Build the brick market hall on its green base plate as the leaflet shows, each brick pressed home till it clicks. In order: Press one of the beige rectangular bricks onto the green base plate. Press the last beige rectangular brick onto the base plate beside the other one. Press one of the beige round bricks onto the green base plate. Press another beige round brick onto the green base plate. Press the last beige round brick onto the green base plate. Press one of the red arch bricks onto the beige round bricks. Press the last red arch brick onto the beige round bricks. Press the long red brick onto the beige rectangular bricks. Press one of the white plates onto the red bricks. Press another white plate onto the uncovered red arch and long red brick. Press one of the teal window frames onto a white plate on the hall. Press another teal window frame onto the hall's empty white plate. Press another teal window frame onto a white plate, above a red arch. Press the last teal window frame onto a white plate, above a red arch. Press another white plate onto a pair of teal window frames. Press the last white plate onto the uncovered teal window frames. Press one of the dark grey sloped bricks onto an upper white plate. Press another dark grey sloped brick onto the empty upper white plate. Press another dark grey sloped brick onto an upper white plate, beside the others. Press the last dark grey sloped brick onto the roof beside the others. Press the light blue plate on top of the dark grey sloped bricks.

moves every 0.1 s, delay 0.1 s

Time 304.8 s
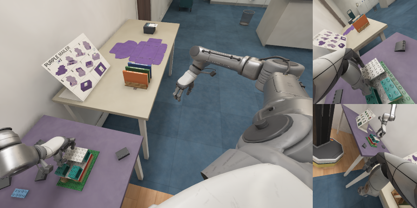C548 R539653401500600500416500446057t513514634i525587636m507588635r489543571e599575346 L402663319500600500481500402026t515478622i517420624m507453579r489456570e357554243

Lt500497501i500496501m500500501
Lt502483504i500481504m499501516r500501507
Lt507454501i503454500m498469549r498491536
Lt513431487i505441489m497413549r495447558
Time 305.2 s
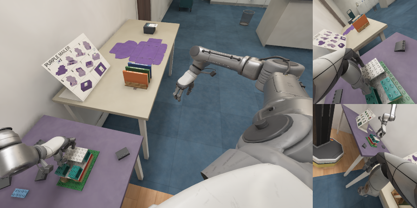C548 R539653401500600500416500446057t513514634i525587636m507588635r489543571e599575346 L402663319500600500481500402024t515475624i516415625m506454583r489457573e357554244

Lt513435476i511447478m499389518r492399535
Lt509459477i509473485m500414487r493396498
Lt504483487i507490492r497434475
Lt501496497i502506505m500493494
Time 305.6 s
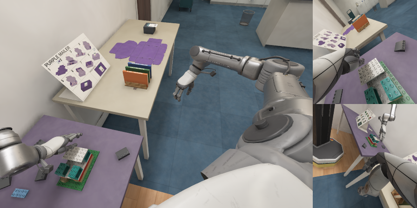C548 R539653401500600500416500446057t513514634i525587636m507588635r489543571e599575346 L402663319500600500481500402037t529403608i526350610m504349624r482367623e357554244

Lt499504502i499549520m500527515r501506504
Lt497515506i495594499m501586513r504559524
Lt496522506i495594460m501611470r507606499
Lt497520502i497558445m501585440r507600454
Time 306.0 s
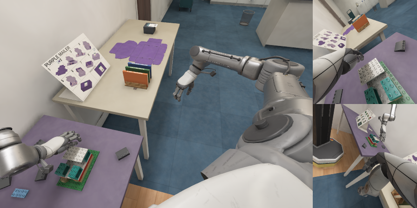C548 R539653401500600500416500446057t513514634i525587636m507588635r489543571e599575346 L402663319500600500481500402003t528404609i526398628m505373634r482361619e357554244

Lt497517499i499540446r504558438
Lt497517499i498540446
Lt497517498i498540447m500500492
Lt497518497i498539448m500499494r500499493
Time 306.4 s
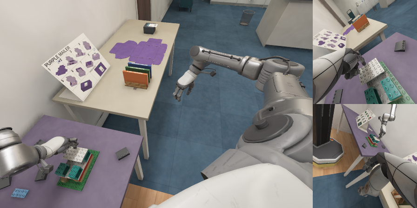C548 R539653401500600500416500446057t513514634i525587636m507588635r489543571e599575346 L402663319500600500481500402000t527410611i524415625m506458575r489461571e357554244

L500501498t498517494m500498495
L500505498m500500498r500499496
L500510499t500500496i497527449m500499499
L500516499t499502504
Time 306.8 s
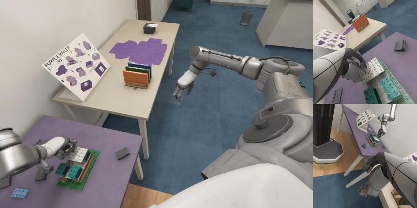C548 R539653401500600500416500446057t513514634i525587636m507588635r489543571e599575346 L402664319500600500481500402000t524431605i525434618m506457569r489460564e357555244

L500517498t500501504
L500515498t500499505i497517458
L500514498t501495502
L500517498500500501500t500496504
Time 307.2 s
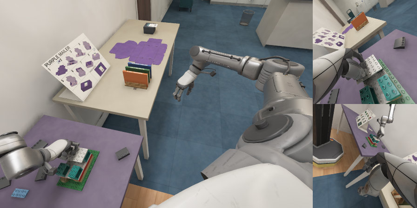C548 R539653401500600500416500446057t513514634i525587636m507588635r489543571e599575346 L402670319501600500481500402000t524434602i525437616m505456569r489460563e357560244

L499519497t500497505
L499520497i497515461
L499520496t500498508
Lt499500509i498514461
